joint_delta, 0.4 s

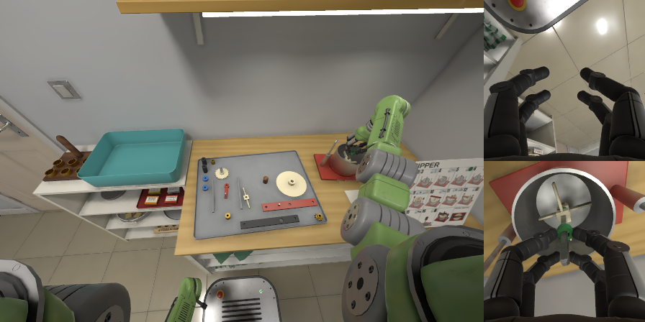R joints 36 58 19 21 36 -106 -71, 633 -582 998, 19 -7 -98, 36 93 0, 17, tips 18 -16 147, 18 18 147, -18 11 146, -18 -12 146. L joints -2 -18 -12 72 146 58 147, 130 255 509, -9 24 -97, -83 51 21, 40, tips 18 28 147, 18 -28 147, -18 -28 147, -18 28 147. Torso joints 740. Base. Camera 109 -7 1582, 64 -4 -77, -7 -100 0

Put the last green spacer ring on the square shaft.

R500504446503469567466485t500502500i500498499m500500500r500500500 L501500500500500499500499i500500500m500500500r500501500 B500500500
